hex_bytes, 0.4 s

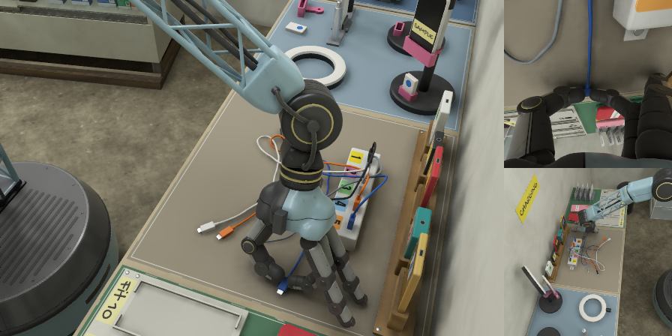R 49 709 413, -9 92 -39, 88 -11 -46, 6, tips 0 -17 158, 30 111 168, 0 12 160, -30 110 169. Camera 721, 0 73 68, 100 1 0

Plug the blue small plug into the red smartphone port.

7D286C65B74A96C9FFFFF80082C7ED8007E38218007D97E98007E781D
